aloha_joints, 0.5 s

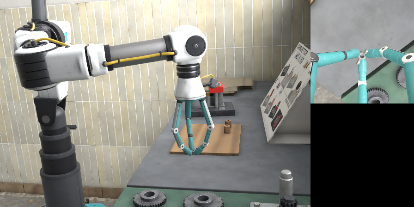R joints 88 71 -78 83 -94 94 -86, 551 -455 72, 0 0 -100, 14 -99 0, 9, tips 0 -12 199, 9 6 199, -8 5 199. Torso joints 273. Base. Camera 555 -1408 468, -10 96 -26, 99 8 -7
[1.529, 1.235, -1.356, 1.445, -1.632, 1.638, -1.508, 0.05, 0.000, -0.012, 0.199, 0.009, 0.006, 0.199, -0.008, 0.005, 0.199, 0.273, 0.000, 0.000, 0.000]

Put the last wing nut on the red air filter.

[1.586, 1.276, -1.261, 1.575, -1.473, 1.586, -1.365, 0.00, 0.000, -0.004, 0.196, 0.000, -0.002, 0.195, -0.001, 0.001, 0.196, 0.273, 0.000, 0.000, 0.000]
